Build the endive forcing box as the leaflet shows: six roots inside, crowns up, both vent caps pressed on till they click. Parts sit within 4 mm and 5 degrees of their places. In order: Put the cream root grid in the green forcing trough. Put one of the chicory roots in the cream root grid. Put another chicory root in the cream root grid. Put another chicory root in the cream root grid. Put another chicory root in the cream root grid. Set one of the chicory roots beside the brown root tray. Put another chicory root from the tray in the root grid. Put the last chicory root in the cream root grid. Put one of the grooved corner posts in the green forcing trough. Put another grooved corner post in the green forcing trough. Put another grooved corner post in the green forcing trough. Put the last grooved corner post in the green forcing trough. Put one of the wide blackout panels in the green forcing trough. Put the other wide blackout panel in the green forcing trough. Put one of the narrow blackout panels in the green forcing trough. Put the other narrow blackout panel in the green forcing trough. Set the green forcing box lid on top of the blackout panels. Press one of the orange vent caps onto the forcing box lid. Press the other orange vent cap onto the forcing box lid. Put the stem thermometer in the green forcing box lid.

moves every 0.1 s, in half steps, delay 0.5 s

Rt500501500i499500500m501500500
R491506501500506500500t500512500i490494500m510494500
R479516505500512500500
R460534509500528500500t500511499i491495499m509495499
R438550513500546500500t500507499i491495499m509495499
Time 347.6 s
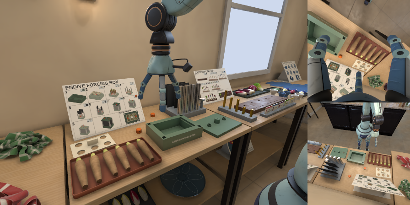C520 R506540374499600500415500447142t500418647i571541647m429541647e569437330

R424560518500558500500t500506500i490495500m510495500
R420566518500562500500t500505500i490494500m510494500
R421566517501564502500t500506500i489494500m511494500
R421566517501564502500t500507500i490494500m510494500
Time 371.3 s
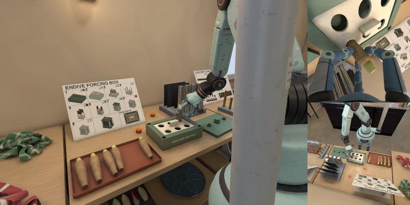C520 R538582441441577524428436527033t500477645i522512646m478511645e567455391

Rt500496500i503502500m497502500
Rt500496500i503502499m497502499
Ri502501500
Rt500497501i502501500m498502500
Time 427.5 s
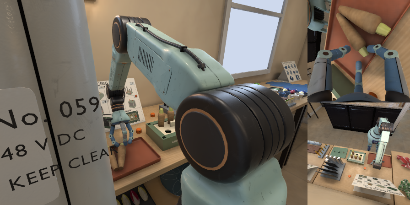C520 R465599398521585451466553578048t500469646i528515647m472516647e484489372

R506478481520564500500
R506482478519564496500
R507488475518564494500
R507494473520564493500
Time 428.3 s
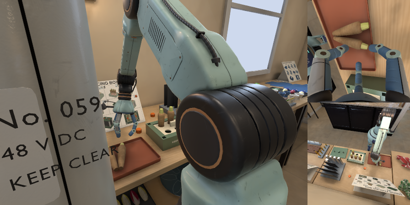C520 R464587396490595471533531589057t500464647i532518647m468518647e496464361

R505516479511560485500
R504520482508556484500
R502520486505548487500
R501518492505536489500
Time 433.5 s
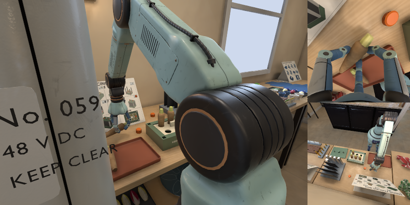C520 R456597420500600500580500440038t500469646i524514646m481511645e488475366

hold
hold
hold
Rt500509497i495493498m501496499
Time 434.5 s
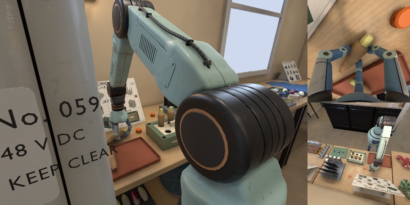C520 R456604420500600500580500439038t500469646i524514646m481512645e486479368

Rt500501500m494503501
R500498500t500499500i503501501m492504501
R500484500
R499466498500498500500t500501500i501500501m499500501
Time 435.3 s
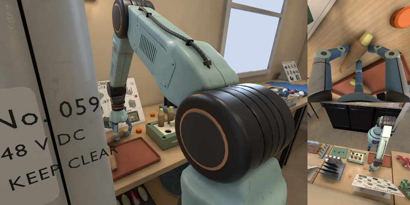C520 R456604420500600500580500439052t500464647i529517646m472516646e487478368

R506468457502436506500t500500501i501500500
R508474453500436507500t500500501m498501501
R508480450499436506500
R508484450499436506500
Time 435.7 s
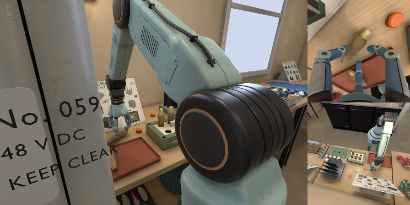C520 R456593418499600501588502452047t500467646i527516646m474515646e489469362

R507488448497436507500
R509492447495438506500
R509494447495438506500
R507494448496436505500
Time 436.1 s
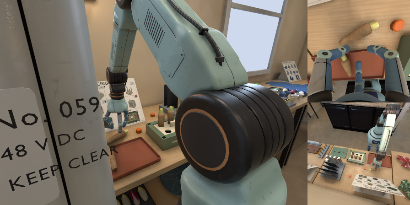C520 R458586408493600501600507498048t500468647i528516646m473516646e493460356

R509496447496436505500
R507496448493436505500
R507498448493436505500
R506500447492436503500
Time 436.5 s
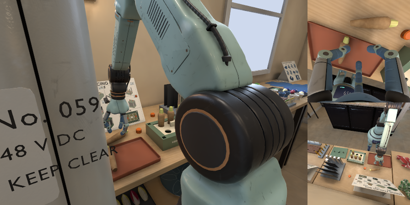C520 R459584396490599495589511544048t500468647i528516646m472516647e495455351

R506502447494436502500
R506506449494436502500
R506512449491436501500
R505518452491436501500
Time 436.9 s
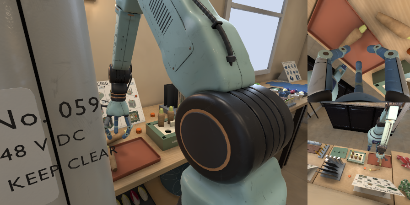C520 R461583385491599487557516581048t500468647i528516646m472516647e496452347

R503524456493438500500
R502528462493440497500
R501530474495448496500
R498528487496460498500
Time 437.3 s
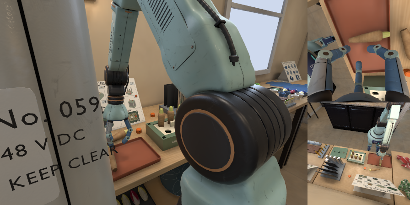C520 R463583373497598480513520597048t500468647i528516646m472516647e494452345

R498520494497474500500
R499512498498486501500
R500506500
hold
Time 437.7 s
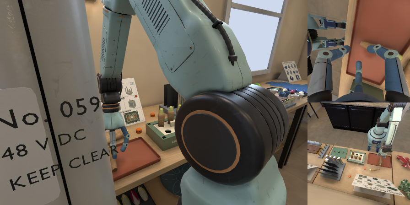C520 R464589364509597476468525591048t500468647i528516646m472516647e488455346

hold
R496516501500502500500
R489534505499504498500
R485542513
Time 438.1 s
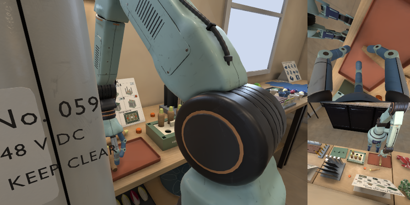C520 R464593363513596476453527584048t500468647i528516646m472516647e486457347

R483542524496502498500
R476526542489502495500
R472508557484500492500
R470500561479500488500
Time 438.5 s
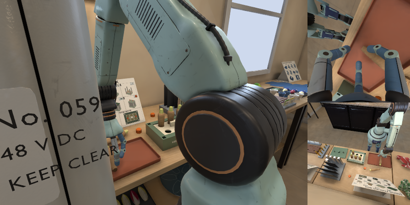C520 R463595363513596476454527584048t500468647i528516646m472516647e484460349

R469502557476500487500
R473502549477500489500
R481502538481500491500
R487502524488500494500
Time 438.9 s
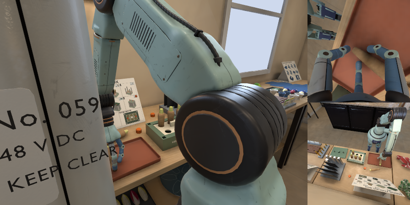C520 R458602370516594470456534583048t500468647i528516646m472516647e479471357

R494502512495500496500
R496500505497500500500
hold
R500500500500500500500
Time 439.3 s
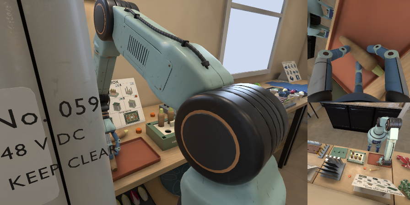C520 R452602381524586455460551576048t500468647i528516646m472516647e475486365

Rt500506500i497498501m505497500
hold
Rt500506500i496498501
Rt500501500i495497500m501500500
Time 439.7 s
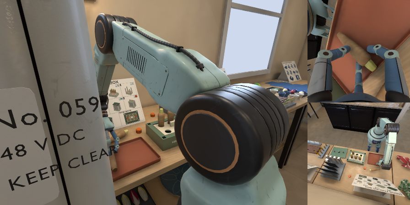C520 R451602383526583451461556573048t500468647i528516646m472516647e474490366

Rt500500499i494497499
Rt500505498i495498498m505497498
Rt500509497i492496496m510494496
Rm511494496
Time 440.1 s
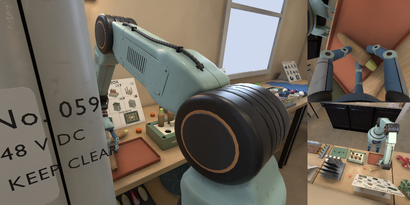C520 R451602383526583451461556573041t500472647i525514647m475515647e474490366

hold
hold
R502490499507500503500m509495497
R504478495515500507500
R507460485525500514500
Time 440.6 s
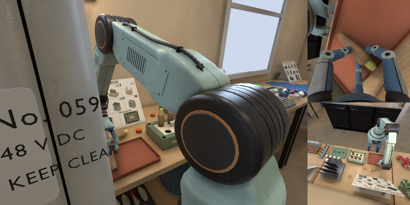C520 R451602383526583451461556573038t500474646i523513647m475514647e474490366

R511448477533500518500
R516444471538500519500i491496497m510494496
R518448467538500519500t500504498i489496496m511494495
R519454462536500519500t500504499i487496496m513495495
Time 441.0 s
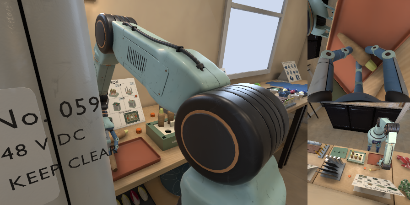C520 R451601383525585453460553575036t500475646i523513646m476514647e476485364

R521454458536500519500
R521444458527500513500m513497496
R519432462515502507500
R513432466512514506500i487497495m513498495
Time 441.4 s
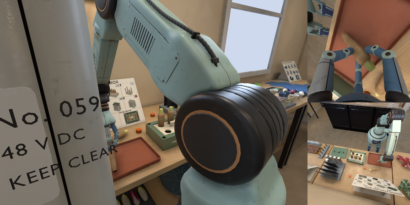C520 R453592379514595473455530584034t500478645i523512646m477512646e482466354

R506440471517526507500
R500458476520534508500i487498495
R493474480521536505500t500502499m512498496
R491484484520534503500
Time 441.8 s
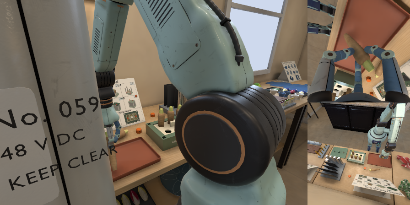C520 R458581371501600498453502588032t500479645i523511646m477511646e493448338

R491488487520532503500m513499496
R491490487521530502500
R491492487523532501500
R491492487524538500500
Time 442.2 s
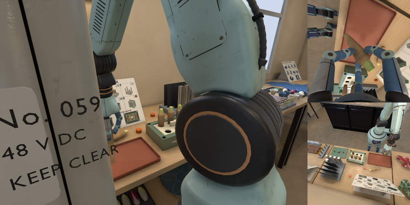C520 R459568365496599511469488594032t500479645i523512646m477512646e504439324

R488492487526542499500i487498495
R485490486531548495500t500501500
R484490484534550493500
R485492486530546491500
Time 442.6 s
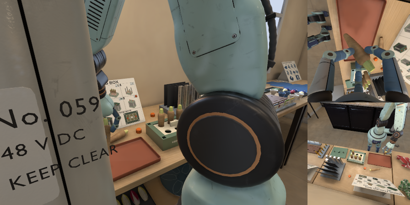C520 R457565362499596529495471596032t500480645i523512646m477512646e504437318

R487494489523538491500i487499495m514499495
R493496493517526493500t500500499
R497498495509514496500
R500500497503506498500
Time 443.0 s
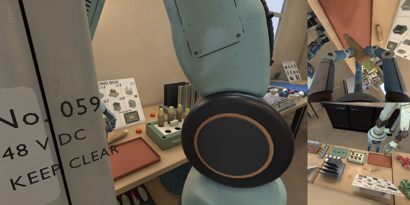C520 R455563360511589544520454587032t500480645i523512646m477513646e498439317

Rt500500501m513498495
hold
hold
hold
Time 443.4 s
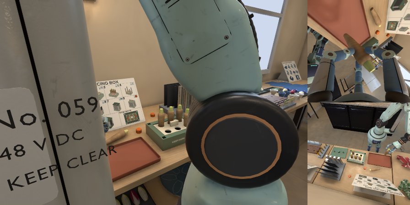C520 R453561357532578554540437567032t500479645i523512646m478513646e485444317

B500498500
B501495500
R501498502 B501492500
B501488500
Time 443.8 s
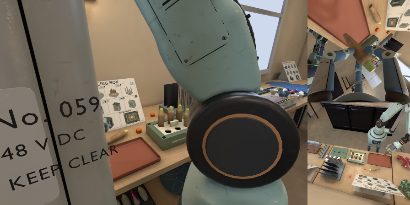C520 R453562357533577554540436566033t500479645i523512646m478513646e485444317

B502485500
B502482500
B503479500
B503476500
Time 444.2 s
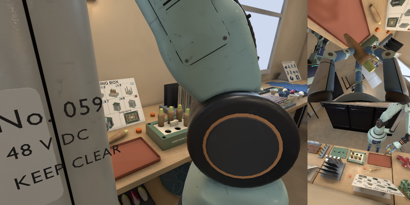C520 R454562358533577554540436566032t500479646i523512646m478513646e486444318

B503473500
B503471500
B504469500
R500500500 B504468500
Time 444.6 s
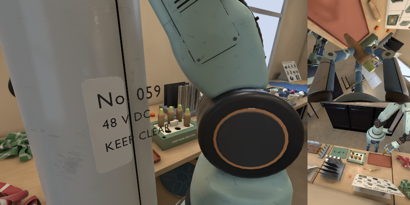C520 R460561363533577554540436566032t500479646i523512646m478513646e492444323

B504465500
B504464500
B505463500
B505462501
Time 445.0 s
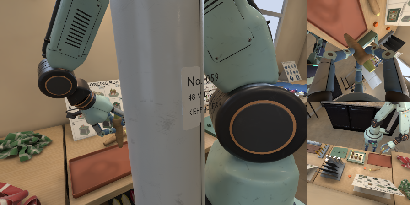C520 R469561370533577554540436566032t500479646i523512646m478513646e502444331

B505461501
B504461500
B504461500
B505461500
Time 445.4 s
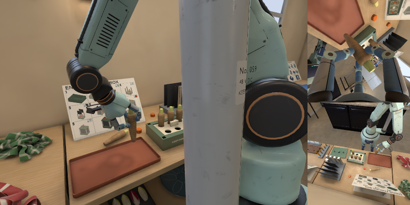C520 R481561380533577554540436566032t500479646i523512646m478513646e514444341

B505462500
B504464500
B504465500
B504466500
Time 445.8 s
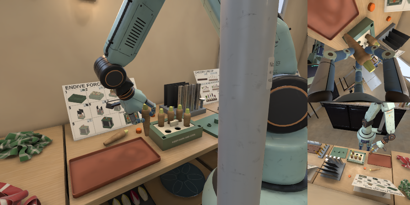C520 R493561389533577554540437566032t500479646i523512646m478513646e524444349

B504468500
B504470500
B504472500
B503475500
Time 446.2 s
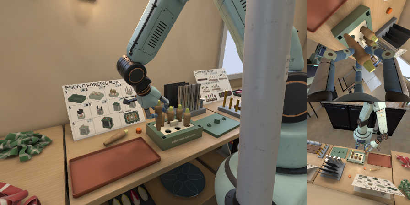C520 R507561401533577554540437566032t500479646i523512646m478513646e540444362

B502477500
B502480500
B502483500
B502486500
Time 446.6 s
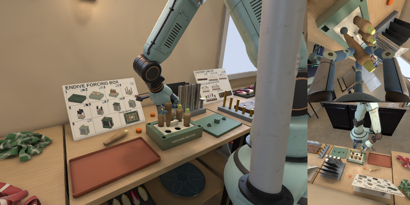C520 R518561410533577554540437566032t500479646i523512646m478513646e551444371

B502489500
B501493500
B500497500
hold
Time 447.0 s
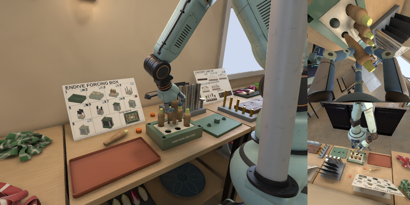C520 R526561416533577554540437566032t500479646i523512646m478513646e558444376

hold
hold
hold
R499510498
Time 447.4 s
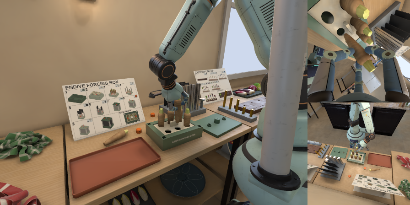C520 R529561419533577554540437566032t500479646i523512646m478513646e560444378

R498518497
R498518497
R498512497
R499506498
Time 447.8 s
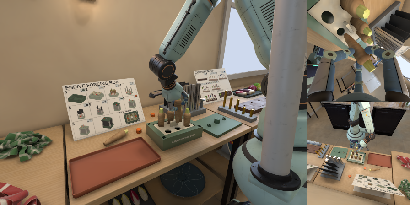C520 R529561419533577554540436566032t500479646i523512646m478513646e560444378

hold
hold
R503514500498500501500
R504530499496500501500
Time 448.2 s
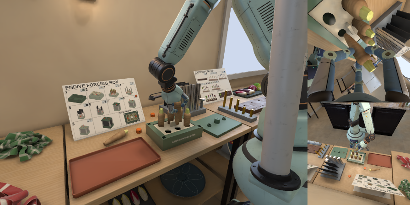C520 R528564418533577554540436566032t500479646i523512646m478513646e558446379

R506544498
R504552499498500501500
R502554499
R502548499
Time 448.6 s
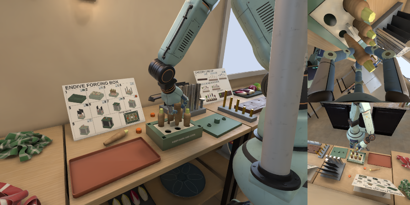C520 R528565418533577554540436566032t500479646i523512646m478513646e557446379

R500534500
R500518500
hold
R500502500
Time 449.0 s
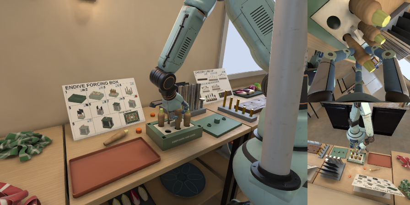C520 R529574418533578553540438567032t500479646i523512646m478513646e552450381

hold
R500500500
Ri490498497m510498497
Ri496500499m504499499
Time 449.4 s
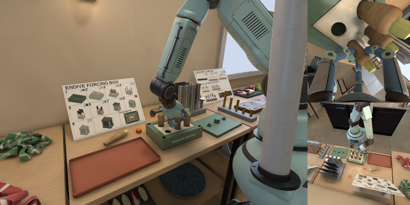C520 R529582418532579553541438567033t500479646i523513646m478513646e546455382

Rt500499500i501501500m499501500
Rt500496500i503502500m497502500
Rt500495500i504502500m496502500
hold
Rt500496500i501501500m499501500
Rt500496500i499500500
R500498500t500494501i501501500m499501500
R497486495t500495501
